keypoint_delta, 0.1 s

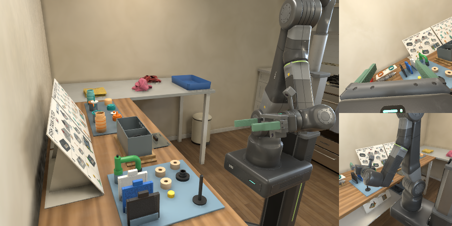R 233 263 645, -99 7 -14, -11 30 95, 110. Base. Camera 573, 1 34 94, 100 -3 0

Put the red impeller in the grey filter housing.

R500500501 B488449499
